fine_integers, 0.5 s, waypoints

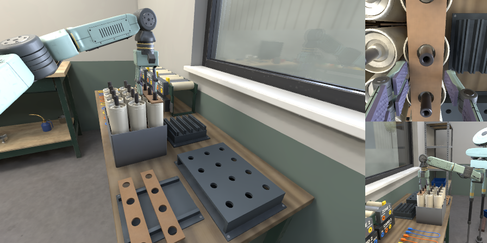R 828 -99 205, 0 0 -100, 63 -77 0, 50. Base. Camera 181 -388 403, 88 18 -44, 22 -97 5
82848,-9857,20469,-29563,-10559,59,4957,0,0,0

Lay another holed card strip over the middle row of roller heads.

80572,-10996,26105,-29572,-10570,66,5257,64,6,0
